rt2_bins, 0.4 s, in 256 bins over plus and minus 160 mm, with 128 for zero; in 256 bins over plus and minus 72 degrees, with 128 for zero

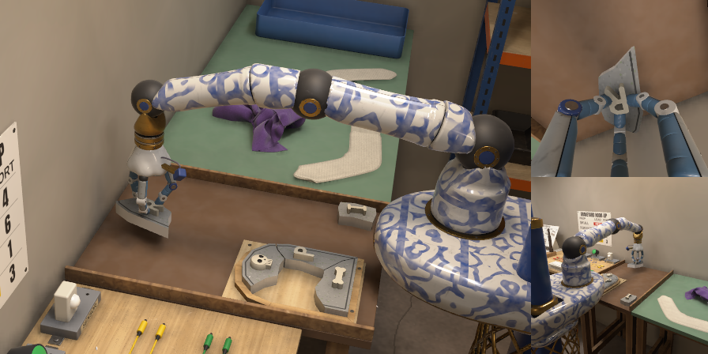R 712 34 81, 0 0 -100, 85 53 0, 21, tips 0 -20 146, 16 10 146, -14 9 146. Base. Camera 255 1440 1083, 13 -84 -53, -98 -20 9

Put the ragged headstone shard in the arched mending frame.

0 128 128 130 128 128 128 243 128 128 128 128 128 128 128 128 128 128 128 128
